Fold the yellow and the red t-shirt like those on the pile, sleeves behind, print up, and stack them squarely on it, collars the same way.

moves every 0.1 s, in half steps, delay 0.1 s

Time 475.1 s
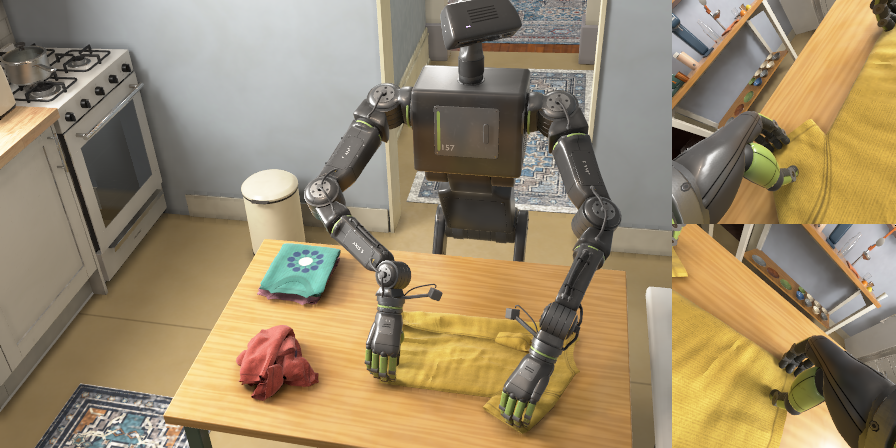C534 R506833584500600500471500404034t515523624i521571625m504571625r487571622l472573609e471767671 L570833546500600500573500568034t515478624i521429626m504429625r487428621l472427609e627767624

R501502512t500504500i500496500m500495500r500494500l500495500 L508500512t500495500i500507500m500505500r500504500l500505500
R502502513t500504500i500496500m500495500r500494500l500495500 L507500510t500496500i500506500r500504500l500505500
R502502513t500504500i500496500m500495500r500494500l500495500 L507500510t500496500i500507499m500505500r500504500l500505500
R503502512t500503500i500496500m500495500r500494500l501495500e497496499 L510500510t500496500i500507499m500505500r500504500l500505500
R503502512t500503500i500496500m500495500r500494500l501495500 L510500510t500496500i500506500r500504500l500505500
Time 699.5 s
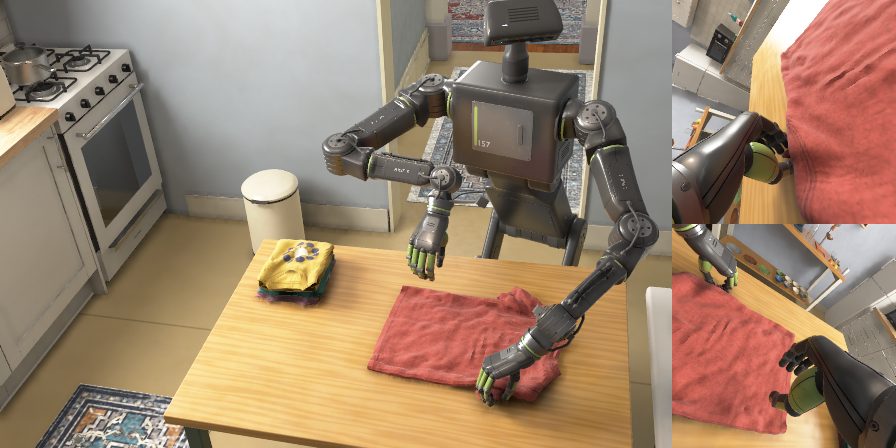C534 R536802634500600500447500415040t515519624i521574625m504575625r488575622l472577609e484751698 L561833557492597477599505488015t515468625i521437625m504439626r487436622l472432610e644770611

Lt500495500i500505500m500506500r500506500l500506500
Lt500494500i500505500m500506500r500506500l500506500
Lt500494500i500505500m500506500r500506500l500506500
Lt500494499i500506499m500506499r500506500l500506500
Lt500493499i500506499m500506499r500506500l500506500
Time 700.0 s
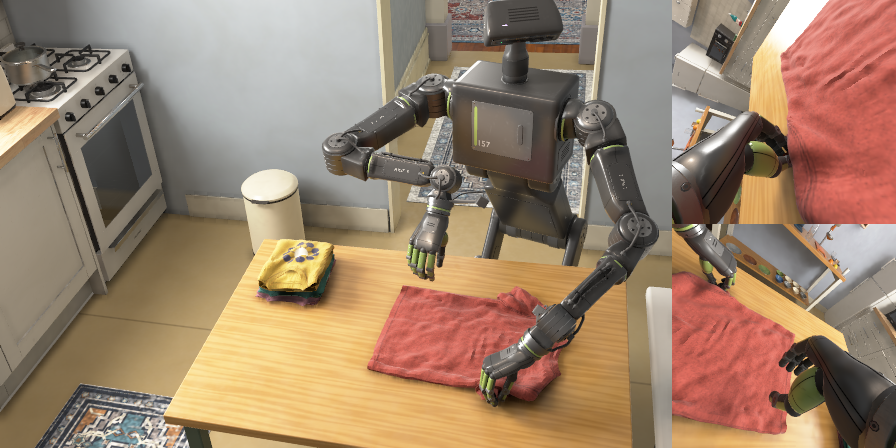C534 R536802634500600500447500415040t515519624i521574625m504575625r488575622l472577609e484751698 L561833557492597477599505488000t515461625i521444626m504448626r487446622l472442610e644770611

Li500506499m500505499r500506500l500506500
Lt500497499r500505500l500506499
Lt500498499i499506499l501505499
Li499507499
Lt500495499i499504499
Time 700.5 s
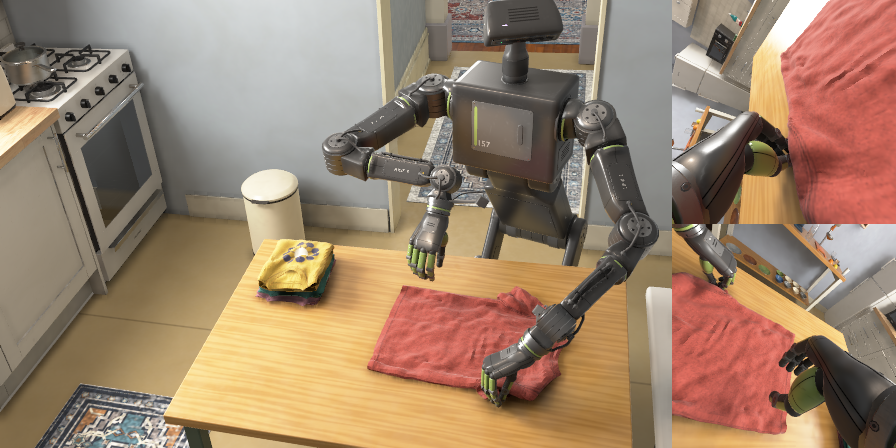C534 R536802634500600500447500415040t515519624i521574625m504575625r488575622l472577609e484751698 L561833557492597477599505488000t515462626i521448626m504451626r487453622l472450609e644770611

Lt501483494i499507497m501505497
Lt502472489i499511495m501508496
Lt504465484i498515493m501509495
Li498515493m501509495
L501498504t504466485
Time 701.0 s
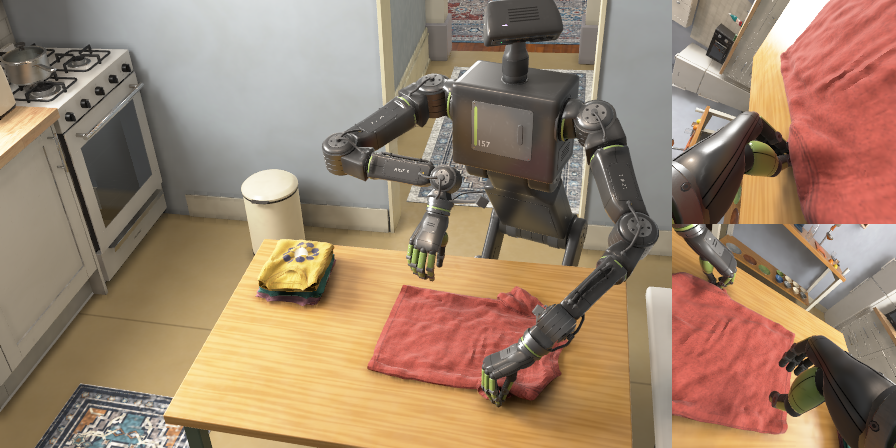C534 R536802634500600500447500415040t515519624i521574625m504575625r488575622l472577609e484751698 L561833557492597477599505488000t515461625i525452625m504453626r487453622l473451609e644770611

L501500504i494512494
hold
Li496514493
hold
hold
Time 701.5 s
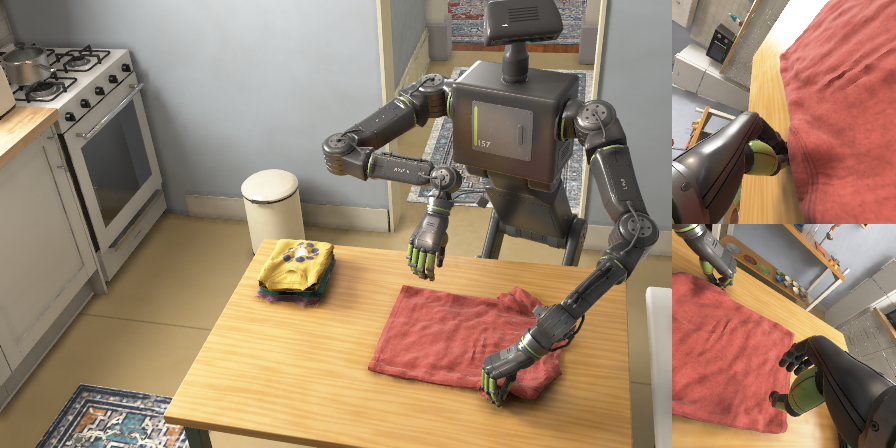C534 R536802634500600500447500415040t515519624i521574625m504575625r488575622l472577609e484751698 L561834557492597477599505488000t514460625i522451625m505452626r487453622l473451609e644770611

hold
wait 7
L501494497497500499500t504467485
L500490493496500501500
L498486487492500503500e497490495
L498486482489500502500
